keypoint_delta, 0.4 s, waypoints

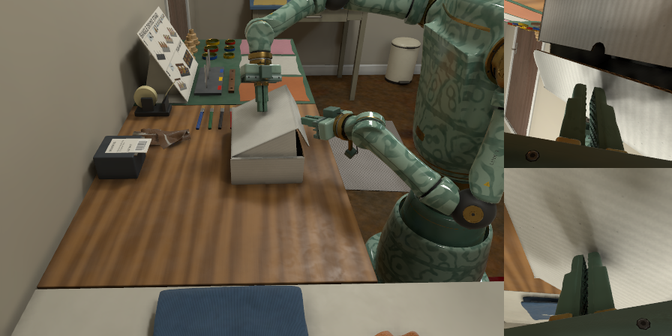R 28 498 1028, 4 87 -50, 93 15 32, 3. L 155 519 989, -61 25 75, -77 1 -64, 6. Base. Camera 648, 0 57 82, 100 0 0

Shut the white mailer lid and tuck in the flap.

R501502500497499499505500501 L493503501496500497503500503 B500500500
